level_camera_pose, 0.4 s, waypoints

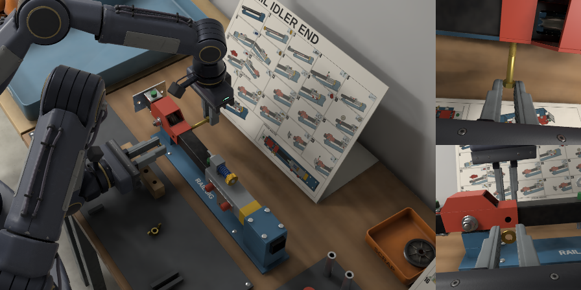R -131 1137 916, 82 1 57, 57 0 -82, 18. L -17 1128 995, 2 100 1, -58 0 82, 14. Base. Camera 1206, 0 78 63, 100 0 0
R467784479582501557557500418018 L496782499502600501442500582014 B500500500

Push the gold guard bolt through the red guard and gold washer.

R467784479582502557557500418000 L492782496502600501442500582000 B500499500
